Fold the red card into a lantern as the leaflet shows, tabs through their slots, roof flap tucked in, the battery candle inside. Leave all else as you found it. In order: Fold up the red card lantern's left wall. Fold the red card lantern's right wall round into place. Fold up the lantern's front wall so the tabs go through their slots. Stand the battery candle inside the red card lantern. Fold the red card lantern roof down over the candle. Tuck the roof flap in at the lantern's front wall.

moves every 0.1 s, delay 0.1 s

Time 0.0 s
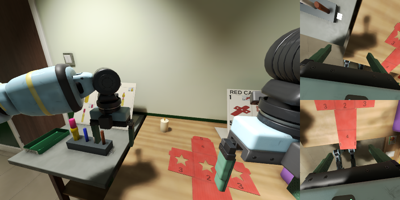C520 R547556283501600501599500488110e617520255 L469570328500600500599501488110e404527290 E507520

hold
B500499500
B500495501
B499489503
B499483504
B499478505
B499474506
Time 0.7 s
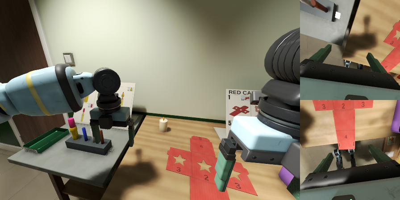C520 R547556283501600500599499488110e617520255 L469570328500600500599500488110e404527290 E507520

B499471507
B499468507
B499466508
B499464508
B498463508
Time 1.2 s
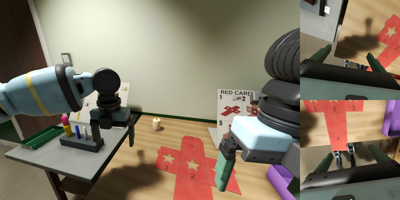C520 R547556283501600501599499488110e617520255 L469570328500600500599500488110e404527290 E507520

B498464508
B499465508
B499467508
B499470507
B499473506
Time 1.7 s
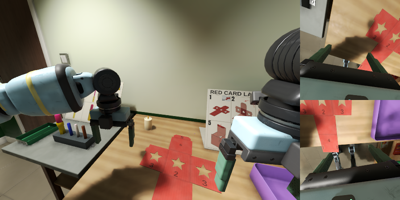C520 R547556283501600501599500488110e617520255 L469570328499600500599501488110e404527290 E507520

B499477506
B499481505
B499486503
B500491502
hold
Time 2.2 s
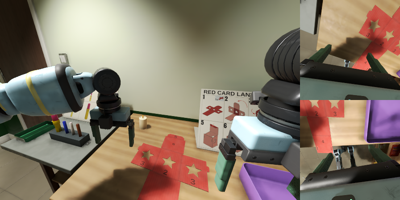C520 R547556283500600501599500488110e617520255 L469570328499600500599501488110e404527290 E507520

hold
hold
hold
hold
hold
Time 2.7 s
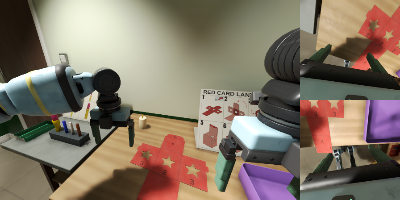C520 R547556283501600501599499488110e617520255 L469570328500600500599501488110e404527290 E507520

hold
E501503
E505521
E512551
E519581
E523599
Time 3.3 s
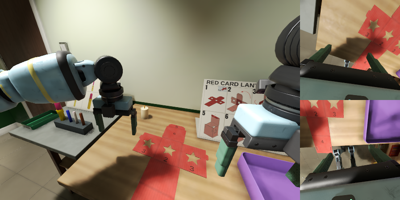C527 R549553282501600501599499485110e618517252 L472567329500600500599501485110e406525293 E509527

E523596
E517572
hold
hold
hold
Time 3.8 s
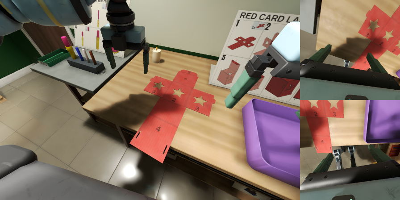C550 R554544280501600500597499475110e619509244 L482559335500600500597501476110e413516305 E514550

hold
hold
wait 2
R493500506500490503460 L511508507500488500460
R485501512501481507460 L522515515500476500460
R482502515501477508460 L527519519500471500460
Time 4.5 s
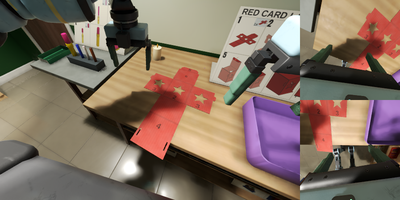C551 R552544282498600501599502485100e619509245 L485561337500600501599500487098e415516307 E514551

R482502514501476508460 L527518519500471500473
R482501513501477508466e494509512 L526518518500471500500e530504505
R482501513501477508500e493508512 L526518517500471500500
R483501513501477508500e492510513 L526518518500471499500
R484501512501478508500e492511513 L526518518500471500500
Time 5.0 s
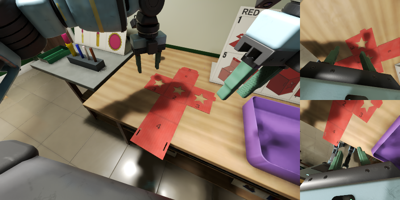C551 R542545289483599497594517528045e615515252 L500570347499600500591501541064e432519310 E514551

R490500507501487505500 L526518518501471500500
R496500502 L527517518501472500500
L526518517500472500500
R500500500500500500500 L525517516500473499500
L516511511501483499500
